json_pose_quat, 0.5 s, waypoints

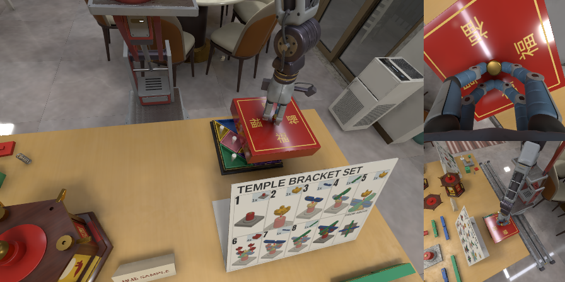R 598 404 158, 7 13 -99, 88 -48 0, 20, tips 18 -18 146, 18 18 146, -18 5 145, -18 -5 145. Base. Camera 953 69 623, -51 21 -83, 21 97 11
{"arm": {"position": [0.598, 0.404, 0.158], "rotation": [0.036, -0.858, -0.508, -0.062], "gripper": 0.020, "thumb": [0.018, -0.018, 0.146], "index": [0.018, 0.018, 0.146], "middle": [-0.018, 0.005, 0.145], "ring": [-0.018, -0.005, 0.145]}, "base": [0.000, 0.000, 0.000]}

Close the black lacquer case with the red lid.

{"arm": {"position": [0.594, 0.337, 0.144], "rotation": [0.038, -0.858, -0.508, -0.065], "gripper": 0.006, "thumb": [0.018, 0.003, 0.136], "index": [0.018, -0.013, 0.131], "middle": [-0.018, -0.023, 0.127], "ring": [-0.018, 0.023, 0.127]}, "base": [0.000, -0.001, 0.000]}
